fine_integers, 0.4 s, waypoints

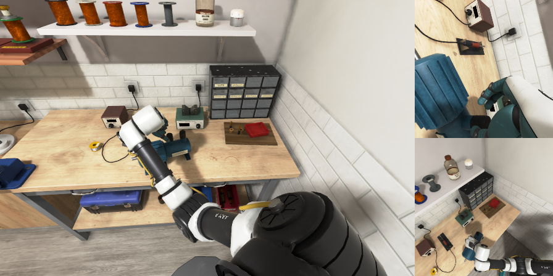R 566 -329 965, -8 -42 -90, 99 -17 0, 36, tips 15 21 124, 24 72 125, 6 73 125, -10 40 66, -22 39 60. Base. Head -46 42. Camera 65 -60 1465, 50 -53 -68, -72 -70 2
56571,-32949,96531,21582,18141,-4855,3614,1521,2111,12405,2369,7197,12534,586,7251,12538,-976,4042,6594,-2154,3907,5972,0,0,0,-7990,7283

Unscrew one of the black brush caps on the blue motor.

55768,-34978,96431,21598,18159,-4811,3546,1474,2084,12395,2377,7200,12506,647,7188,12499,-982,4010,6556,-2088,3913,5920,17,-7,4,-7899,7276
